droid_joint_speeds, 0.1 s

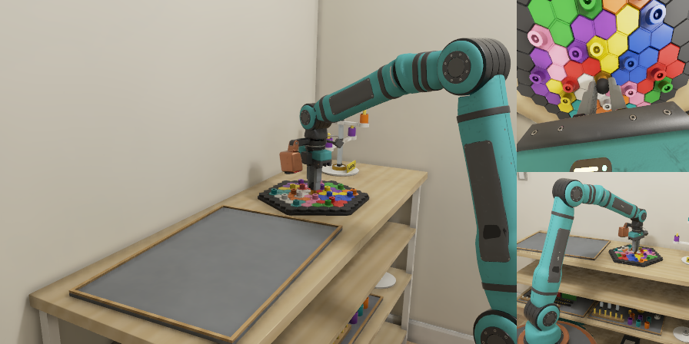R joints 46 13 101 0 66 -90, 552 -499 46, 0 0 -100, -70 71 0, 21. Camera 433 1058 511, 18 -95 -26, -98 -19 0

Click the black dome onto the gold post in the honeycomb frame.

[-0.01, 0.01, 0.01, 0.00, -0.02, 0.01, 1.00]
